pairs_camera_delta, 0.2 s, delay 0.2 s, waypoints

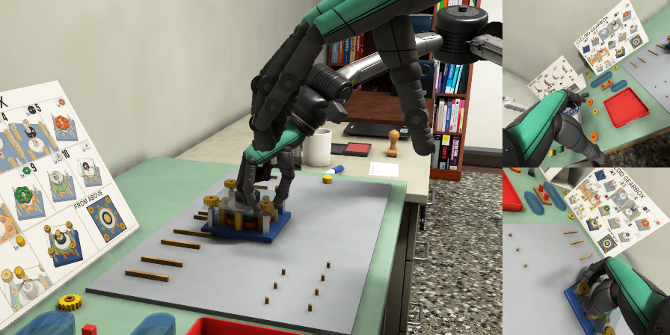R 26 59 973, -1 96 29, -98 5 -17, 18, tips 15 31 124, 24 65 125, 6 62 124, -10 40 63, -21 40 57. L 73 -25 446, -1 96 28, 98 7 -21, 96, tips 15 12 123, 21 -106 124, 4 -106 125, -13 -107 122, -28 -104 102. Base. Camera 408, 1 -96 -28

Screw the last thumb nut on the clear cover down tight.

R: position x=+1 y=+0 z=+0 rotation rx=-0.8 ry=+33.8 rz=+9.6 grip=-14 thumb thumb_x=+2 thumb_y=+19 thumb_z=-7 index index_x=-2 index_y=-12 index_z=-3 middle middle_x=+0 middle_y=-7 middle_z=-3 ring ring_x=+0 ring_y=+0 ring_z=-5 little little_x=+0 little_y=+1 little_z=-3 | L: position x=+0 y=-1 z=+0 | base forward=+0 left=+0 turn_left=+0.0
